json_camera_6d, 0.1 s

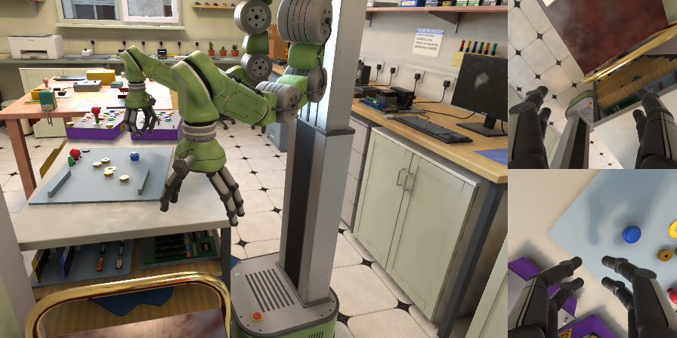R -415 -142 1274, -3 91 42, -58 32 -75, 28, tips 18 -22 147, 18 22 147, -18 22 147, -18 -22 147. L -103 78 685, -3 91 41, -95 -15 27, 126, tips 18 74 147, 18 -74 147, -18 -74 147, -18 74 147. Base. Camera 494, 3 -91 -41
{"right": {"position": [-0.415, -0.142, 1.274], "rotation": [0.814, 0.267, -0.516, -0.580, 0.324, -0.747], "gripper": 0.028, "thumb": [0.018, -0.022, 0.147], "index": [0.018, 0.022, 0.147], "middle": [-0.018, 0.022, 0.147], "ring": [-0.018, -0.022, 0.147]}, "left": {"position": [-0.103, 0.078, 0.685], "rotation": [-0.307, 0.382, -0.872, -0.951, -0.154, 0.267], "gripper": 0.126, "thumb": [0.018, 0.074, 0.147], "index": [0.018, -0.074, 0.147], "middle": [-0.018, -0.074, 0.147], "ring": [-0.018, 0.074, 0.147]}, "base": [0.000, 0.000, 0.000]}

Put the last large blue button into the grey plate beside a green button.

{"right": {"position": [-0.419, -0.107, 1.227], "rotation": [0.856, 0.240, -0.459, -0.517, 0.334, -0.788], "gripper": 0.028, "thumb": [0.018, -0.022, 0.146], "index": [0.018, 0.022, 0.146], "middle": [-0.018, 0.021, 0.147], "ring": [-0.018, -0.021, 0.146]}, "left": {"position": [-0.103, 0.079, 0.685], "rotation": [-0.307, 0.383, -0.872, -0.951, -0.155, 0.266], "gripper": 0.126, "thumb": [0.018, 0.074, 0.147], "index": [0.018, -0.074, 0.147], "middle": [-0.018, -0.074, 0.147], "ring": [-0.018, 0.074, 0.147]}, "base": [0.000, 0.000, 0.000]}
